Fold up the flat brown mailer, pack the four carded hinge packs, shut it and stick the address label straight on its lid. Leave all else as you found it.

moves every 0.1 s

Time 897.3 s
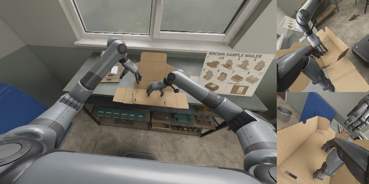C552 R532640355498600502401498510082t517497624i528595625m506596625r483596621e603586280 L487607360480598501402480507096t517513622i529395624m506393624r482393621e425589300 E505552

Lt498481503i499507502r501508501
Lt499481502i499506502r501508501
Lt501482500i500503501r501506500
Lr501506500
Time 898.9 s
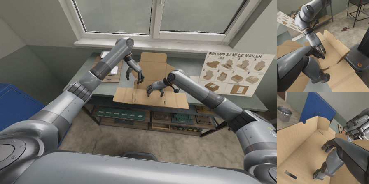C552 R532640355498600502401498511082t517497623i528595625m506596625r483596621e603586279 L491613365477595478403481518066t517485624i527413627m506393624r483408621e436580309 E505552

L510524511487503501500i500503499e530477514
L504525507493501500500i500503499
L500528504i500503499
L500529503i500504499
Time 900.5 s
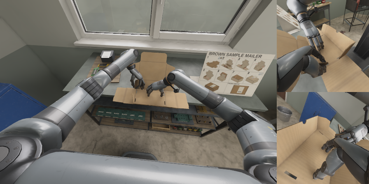C552 R532640355498600502401498510082t517497624i528595625m506596624r483596621e603586280 L494633367476591466404483523023t518454620i525438623m506393624r483408621e449577312 E505552

Lt503485495i499512495
Lt505479490
Lt505477488
Rt500504501i500499501m500498501
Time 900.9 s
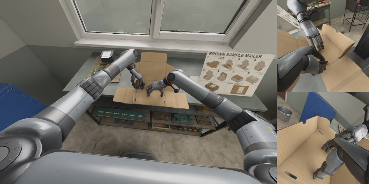C552 R532640355498600502401498510082t517497624i528595625m506596624r483596621e603586280 L494633367476591466404484523019t520450619i525435623m506393624r483408621e449577312 E505552

Rt500506501i500496501 Lt505477488
Rm500498500 Li499515495
Rt500510501i500495500m500497500 Lt505477487
Rt500511501i500496500
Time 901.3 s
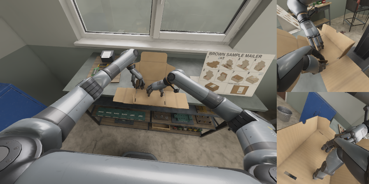C552 R532640355498600502401498510081t517497624i528593625m506595624r483596621e604586280 L494633367477591466404484523018t520448620i525433623m506393624r483408621e449577312 E505552

L502502502
Rt500520501i499491500m500494500r501493500 L502503500504500500500
Rt501532500i499484500m500490500 L501506496510501500500
R502513499t501536499i499483500m500489500 L499508491515501499500
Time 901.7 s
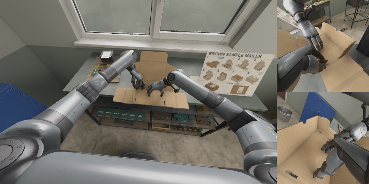C552 R532640355499600502401499511070t516501624i527587625m506588624r484590621e603586280 L494633365477594476404482521018t521448620i525433623m506393624r483408621e443581310 E505552

Rt502536498i499483500m500491500r500496500 L498510490517500498500
Rt502533496i499486499m500493500r500495500 L497512490518500498500
Rt503532494i499488498m500492499r501492500 L498513491518501498500
R499506498t503531492i499489497m500491498r501491500 L499513492517501498500
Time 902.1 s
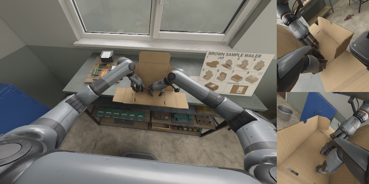C552 R533640355500600501401500511039t516519624i526570624m506579624r484584621e603585280 L493637362480598503403480515018t521447619i525433623m506393624r483408621e427591300 E505552

R502483494t504533490i499487496m500487498r501488500 L499513495514501499500
R510458494t503523492i499486496m500486498r501485500 L499514496510500499500
R518447493t501511496i499489497m500488499 L498517497t500495495
R516465495500501501500t497481508i501508504m500503503r500499500 L498517498t498498496m500501502
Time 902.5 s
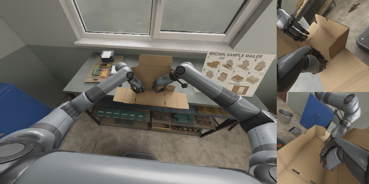C552 R538623352498600502401498510000t519547616i525558621m506563622r486568621e610580277 L494639361484597516402482512019t520449620i525434623m506393623r483408621e422596294 E505552

R509488500t498480508i501510504m500505503r500498500 L499516499498501504500t497500497m500503503
R495512505499499500500t499493503i500502501m500501501 L500501503499500501500t497495496m500505504 B500500500
R493513505t502516494i499489497m500492498 Lt499488494m500505504
Rt503526489i499484495m500490497 Lt501486494m500501502
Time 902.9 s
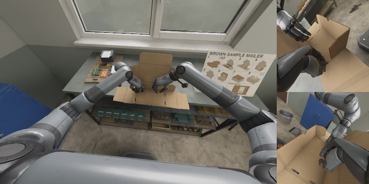C552 R537625351498600501401498510003t518542619i525559622m506564623r486568621e610580276 L494638360486598516402484512019t517454619i525440622m506397627r483408621e421596292 E505552

Rt502520492
Rt501510496m500496499 Lt505487495m500495497
Rt499479507i501510503m500507503 L500504499t506488495m500494496
Rt499478506i501511503m500508503 Lt506488495
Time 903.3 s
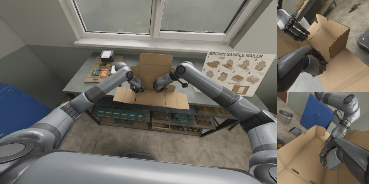C552 R537625351498600501401498510003t518541620i525560623m506562623r486567621e609580276 L494638360485598516402483512021t519453620i525439622m506394624r483408621e421596292 E505552

Lm500493496
R502496499i500504501 L499505499500501502500
R508487497501501500500 L498512496499501504500t502488494m500497499
R519480495501502500500 L497516494498501506500
